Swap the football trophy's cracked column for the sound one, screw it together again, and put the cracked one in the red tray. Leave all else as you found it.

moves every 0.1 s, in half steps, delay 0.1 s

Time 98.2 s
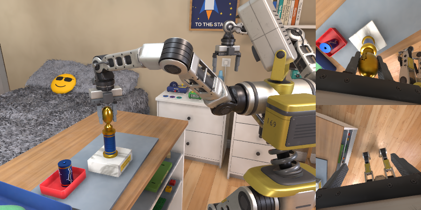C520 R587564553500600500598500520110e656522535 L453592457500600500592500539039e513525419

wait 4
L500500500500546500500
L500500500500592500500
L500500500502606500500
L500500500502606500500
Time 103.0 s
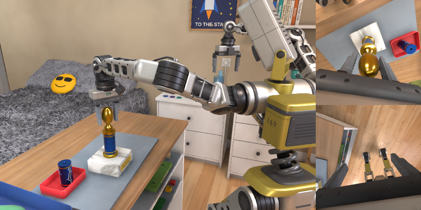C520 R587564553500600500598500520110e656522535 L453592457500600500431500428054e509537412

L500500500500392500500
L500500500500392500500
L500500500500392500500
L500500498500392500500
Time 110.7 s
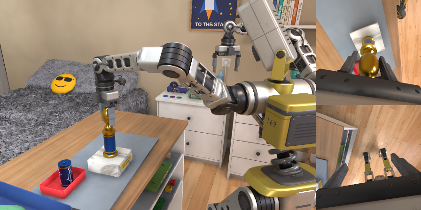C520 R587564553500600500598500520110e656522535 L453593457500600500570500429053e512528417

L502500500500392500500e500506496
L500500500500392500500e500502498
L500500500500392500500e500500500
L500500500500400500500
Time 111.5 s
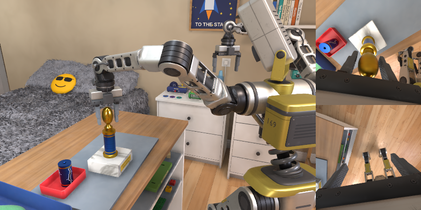C520 R587564553500600500598500520110e656522535 L453593457500600500592500540053e512527418

L500500500500502500460
L500500500500502500460
L500500500500500500490
L500500500500500500490
L500500500500500500490
hold
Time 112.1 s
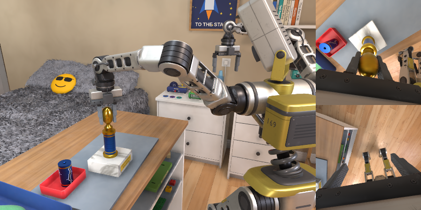C520 R587564553500600500598500520110e656522535 L453593457500600500592500539038e512527418

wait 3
L500500500500544500500
L500500500500588500500
L500500500500602500500
L500500500500602500500
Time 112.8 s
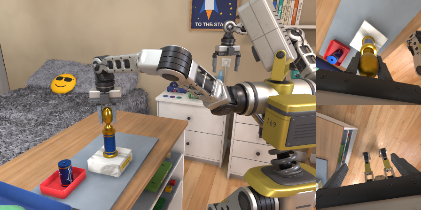C520 R587564553500600500598500520110e656522535 L453593457500600499600500498038e512530416

L500500500502604500500
L500500500502604500500
L500500500500604500500
L500500500500602500500
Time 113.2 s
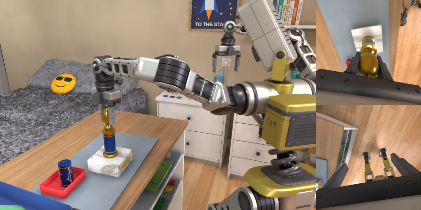C520 R587564553500600500598500520110e656522535 L453593457500600500569500428038e510536412

L500500500500602500500
L500500500500604500500
L500500500500604500500
L500500500500604498500
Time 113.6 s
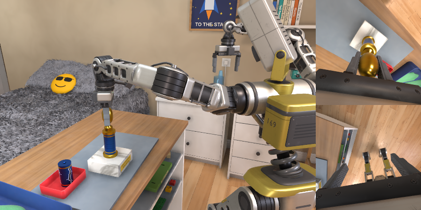C520 R587564553500600500598500520110e656522535 L453593457500600500498500400038e508542410

L500500500500604498500
L500500500500604500500
L500500500500604500500
L500500500500602500500
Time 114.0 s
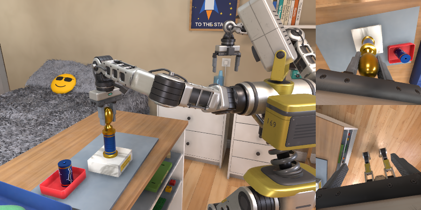C520 R587564553500600500598500520110e656522535 L453593457500600500428500431038e506547409

L500500500500602500500
L500500500500604498500
L500500500500604498500
L500500500500600498500
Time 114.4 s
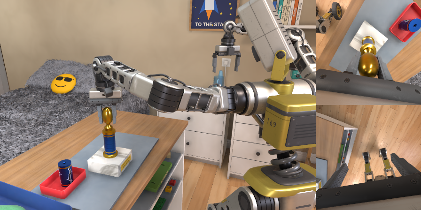C520 R587564553500600500598500520110e656522535 L453593457500600500400500502038e505551408

L500500500500578498500
L500500500500554498500
L500500500500542498500
L500500500500540500500e500492502
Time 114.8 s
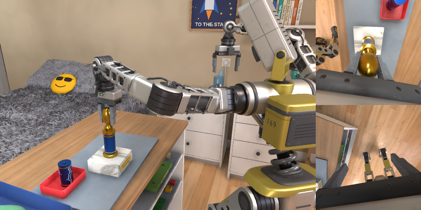C520 R587564553500600500598500520110e656522535 L453593457500600500417500556038e504553408

L500500500500540500500e506482500
L500500500500540500500
L500500500500542500500
L500500500500542500500
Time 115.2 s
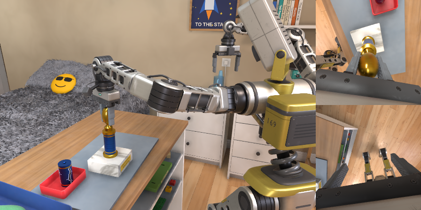C520 R587564553500600500598500520110e656522535 L453593457500600500437500578038e505552408

L500500500500542500500
L500500500498542500500
L500500500498542500500
L500500500500540500500
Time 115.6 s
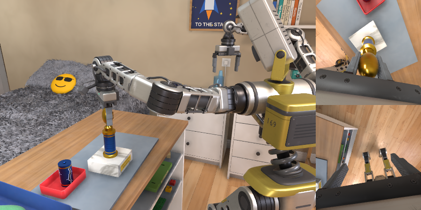C520 R587564553500600500598500520110e656522535 L453593457500600500463500593038e504553408

L500500500500532500500
L500500500500494500500
hold
hold
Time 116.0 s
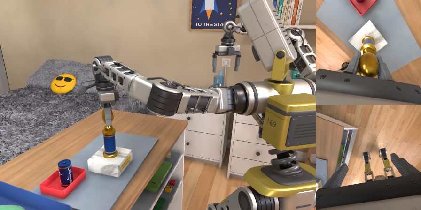C520 R587564553500600500598500520110e656522535 L453593457500600500468500595038e504553408

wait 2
L500500500500506500500
L500500500500516500500
L500500500500516500500
hold
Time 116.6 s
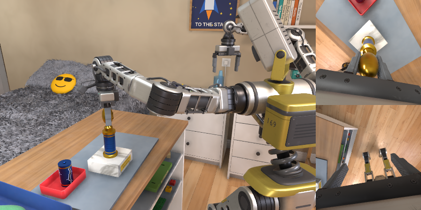C520 R587564553500600500598500520110e656522535 L453593457500600500472500596038e504553408

hold
L500500500500508500532
hold
hold
hold
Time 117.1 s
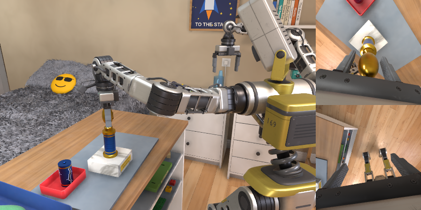C520 R587564553500600500598500520110e656522535 L453593457500600500475500597070e504553408

L500494500500500500506
L500482500e504478504
L500462500500500500516e510456508
L500440500e510448514
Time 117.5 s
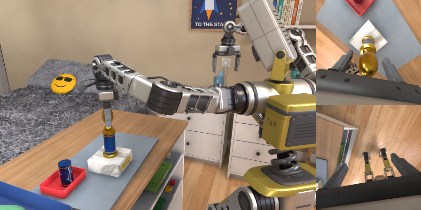C520 R587564553500600500598500520110e656522535 L453591457500600500475500597076e505551409

L504426498500500500514e512450514
L512426496e518448511
L528436489500500500504e524460499
L549450480e537476479
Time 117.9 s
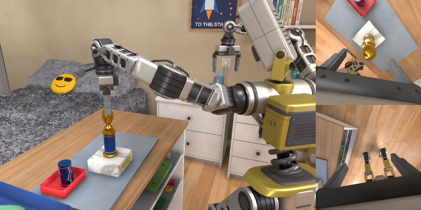C520 R587564553500600500598500520110e656522535 L454576457500600500475500597106e508540411

L565462474
L573472469
L563480474
L545486480
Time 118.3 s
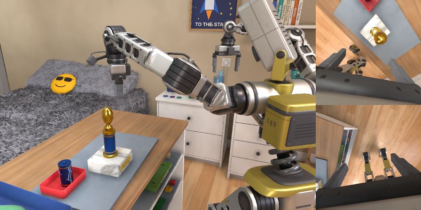C520 R587564553500600500598500520110e656522535 L467567451499600500476500597110e517537405

L526492489
L510498496
hold
hold
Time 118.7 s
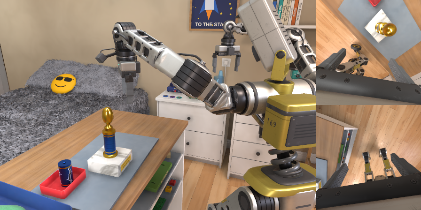C520 R587564553500600500598500520110e656522535 L474565449500600500476500597110e522537401

hold
hold
hold
hold
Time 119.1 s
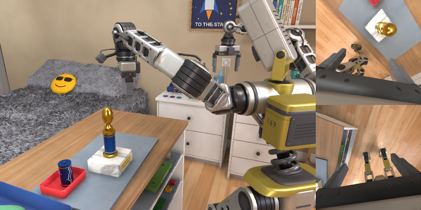C520 R587564553500600500598500520110e656522535 L474565449500600500476500597110e522537401

hold
hold
hold
hold
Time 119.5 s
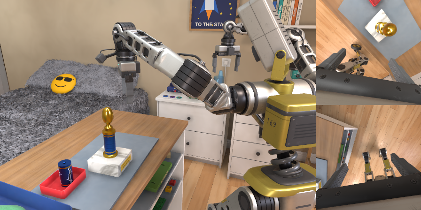C520 R587564553500600500598500520110e656522535 L474565449500600500476500597110e522537401

done
